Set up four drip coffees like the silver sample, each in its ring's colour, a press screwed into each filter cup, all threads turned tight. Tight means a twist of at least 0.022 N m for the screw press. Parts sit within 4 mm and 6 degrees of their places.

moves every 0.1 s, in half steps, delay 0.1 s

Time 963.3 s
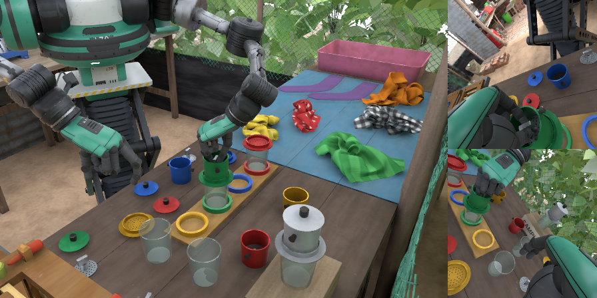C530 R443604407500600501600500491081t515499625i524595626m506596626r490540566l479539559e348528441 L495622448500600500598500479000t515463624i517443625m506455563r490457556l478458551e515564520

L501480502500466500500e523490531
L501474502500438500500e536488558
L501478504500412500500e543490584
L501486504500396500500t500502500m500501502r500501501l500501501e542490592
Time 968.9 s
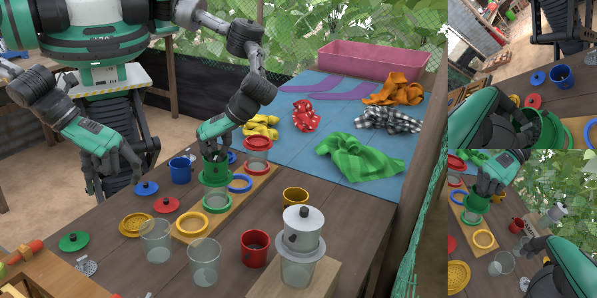C530 R443604407500600501600500491081t515499625i524595626m506596626r490540566l479539559e348528441 L494620447500600500599500487002t515466624i516444626m507455562r490457556l478458551e516565522

L502482503499400498500t500500499i499496500m500500502r500501502l500501501e543488591
L502490503500390500500t500499500m500501505r500502504l501502503e537488593
L499498503498390501500m500503506r500501503l501502506e529484584
L500498500498398501500m500501504r500501506l500501504
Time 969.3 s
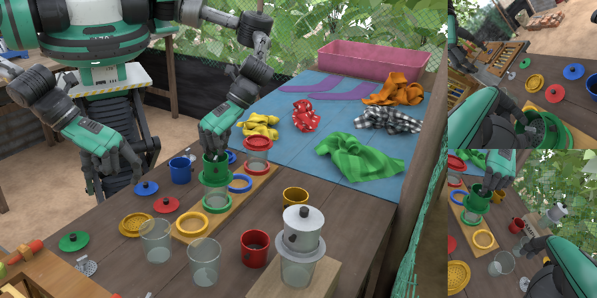C530 R443604407500600501600500491081t515499625i524595626m506596626r490540566l479539559e348528441 L495617448501600501585498553004t515467624i516440626m507455565r490458558l478459552e525562540

L500498500498408501500
L501500502497412499500m500500502r500501505l500500502
L499500503497412499500r500500502
L499500503498410501500m500500502r500500502
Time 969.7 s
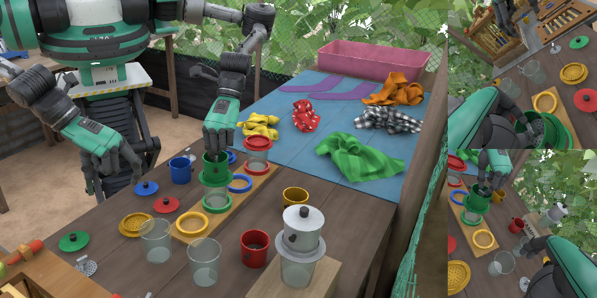C530 R443604407500600501600500491081t515499625i524595626m506596626r490540566l479539559e348528441 L495617448501600501530499595004t515467624i515439626m507457569r490460564l478460557e528559550

L502500499500402500500m500500502l501500501
L502500499500392500500m500500502
L502498499499388498500m499500502
L503498501499388498500m499500502l500501501
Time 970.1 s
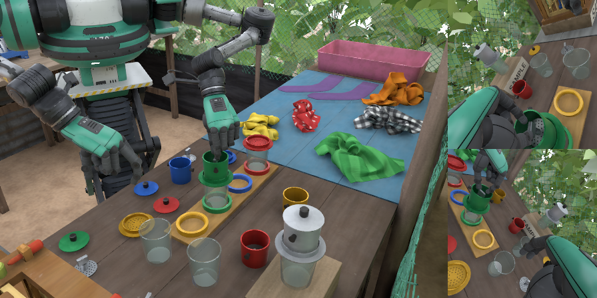C530 R443604407500600501600500491081t515499625i524595626m506596626r490540566l479539559e348528441 L495617448499600501461499592004t515466624i515439626m507457572r490460566l479460558e526563546

L501500502500396500500m500500502
L499502503502408499500
L499510503502432499500e465520444
L499520503502458499500t500498500i501504500e477512465
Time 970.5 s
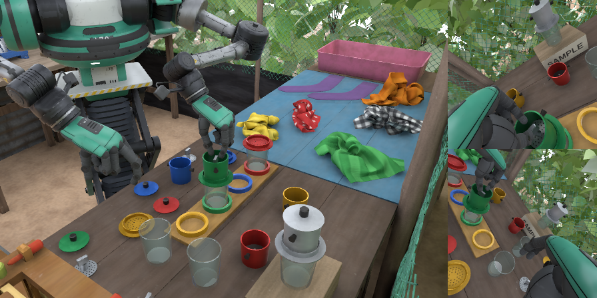C530 R443604407500600501600500491081t515499625i524595626m506596626r490540566l479539559e348528441 L495617448500600499408500540003t515466624i515439626m506457574r490460566l478461559e519570531

L501522502503480501500t500495500i501507500
L501520502i501507500
Lt500499500i501507499
L501504502502500499500t500495498i501507497
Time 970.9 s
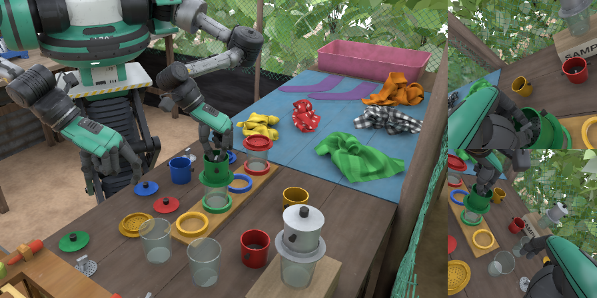C530 R443604407500600501600500491081t515499625i524595626m506596626r490540566l479539559e348528441 L495621448500600500402500521000t515464625i516444627m507457574r490460566l478461559e516572527

Lt501490497i502510496m500500497r500500497l501499498
Lt502486495i502511495
Lm500500497r500500497l501499497
Lt501487496i501513496m500500497r500500497
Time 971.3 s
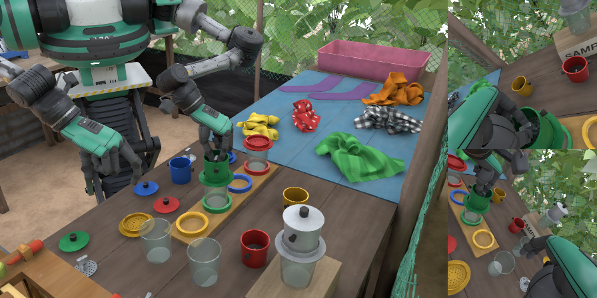C530 R443604407500600501600500491081t515499625i524595626m506596626r490540566l479539559e348528441 L495621449500600501402500521000t515463624i517445626m507457572r490460564l479460558e516573526

Li502513495m500500497r500500497l500500498
L500500500500510500500m500500497r500500497l500500498
L500504500500528500500
L500506500500554500500m500500497r500499497l500499498
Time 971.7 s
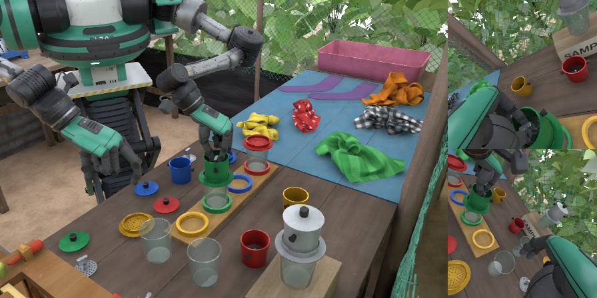C530 R443604407500600501600500491081t515499625i524595626m506596626r490540566l479539559e348528441 L495621449500600501403500524000t515463624i517446626m507457568r490460561l479460555e516572527

L499506498500580500500
L502506499500596500500t502488496m500500497r500499498l500499498
L500508500501602502500
L499508498503604501500i501512496m500499498r499499498l500499498
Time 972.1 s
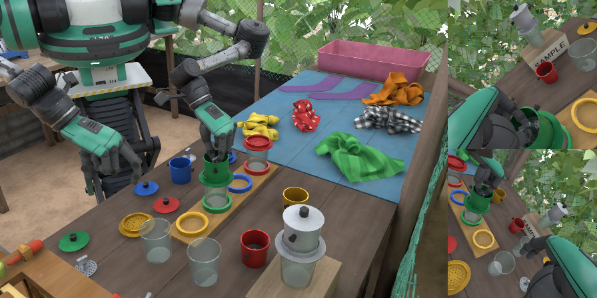C530 R443604407500600501600500491081t515499625i524595626m506596626r490540566l479539559e348528441 L495622448501600501428500570000t515463624i517446626m507457565r490459558l478459553e522569539

L497508499501604502500
L498508501501604502500
L498508501501604502500
L500508500501604502500
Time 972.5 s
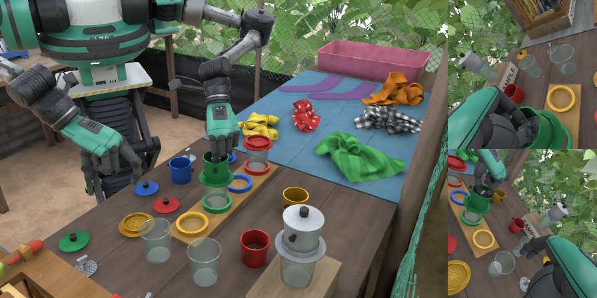C530 R443604407500600501600500491081t515499625i524595626m506596626r490540566l479539559e348528441 L495622448501600502497498600000t515463624i516445626m507456563r490458556l478458551e527563550

L499508498499604503500
L497506499499604503500
L496506501501604502500
L496508501501604502500
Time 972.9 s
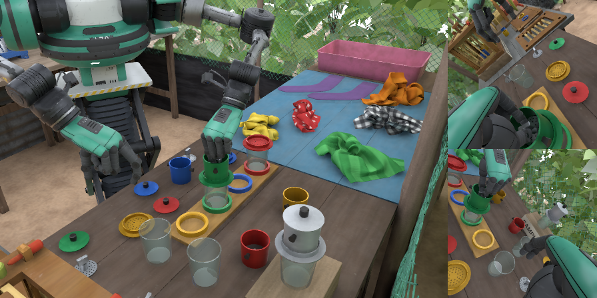C530 R443604407500600501600500491081t515499625i524595626m506596626r490540566l479539559e348528441 L495622448501600501566499575000t515463624i516445626m507456563r490458556l478458551e526563545

L496508501501604502500
L497508502501606502500
L497508502503606501500
L495506503503604501500
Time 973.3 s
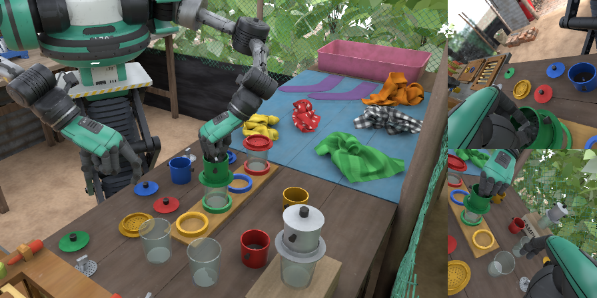C530 R443604407500600501600500491081t515499625i524595626m506596626r490540566l479539559e348528441 L495622448501600499600499509000t516463624i516445626m507456563r490458556l478458551e519566528

L495506503503600501500
L497506502503570501500
L499506503502530499500
L501506502
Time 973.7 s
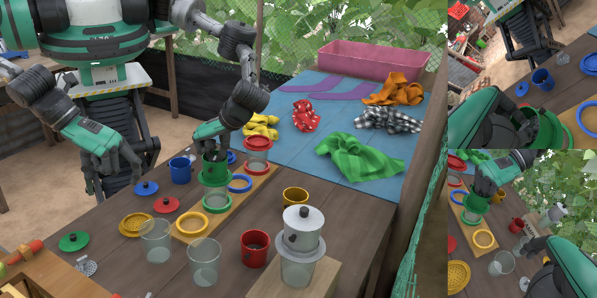C530 R443604407500600501600500491081t515499625i524595626m506596626r490540566l479539559e348528441 L494622448499600500584500445000t518463624i516445626m507456563r490458556l478458551e509565512

hold
hold
L500504500503492501500t498487496m500499499r500499500
L501502502503484501500
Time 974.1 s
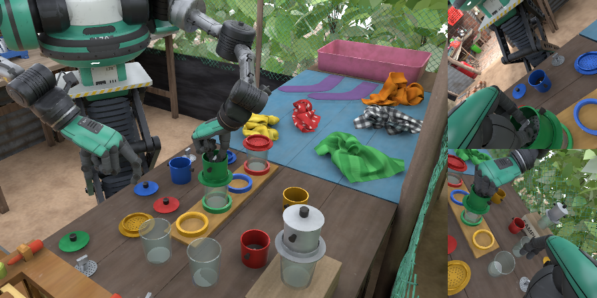C530 R443604407500600501600500491081t515499625i524595626m506596626r490540566l479539559e348528441 L494622448500600500582500443000t518463624i516445626m507456563r490458556l478458551e509565512

L502500503502486499500
L504496502
L504496502
hold
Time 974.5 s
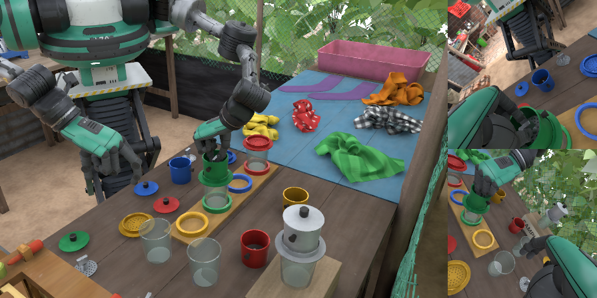C530 R443604407500600501600500491081t515499625i524595626m506596626r490540566l479539559e348528441 L494622448500600501587500450000t515463624i516445626m507455562r490457556l478458551e510565513

L501498502
hold
hold
L500500500t501489497i502511496
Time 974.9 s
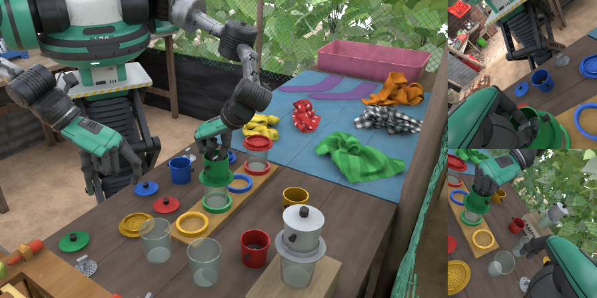C530 R443604407500600501600500491081t515499625i524595626m506596626r490540566l479539559e348528441 L495621448500600501587500450000t514463624i516445626m507455562r490457556l478458551e510565514

Lt501496499i501505499
Lt500501500i500499500
L500496500
L500486500t500501500i500498500
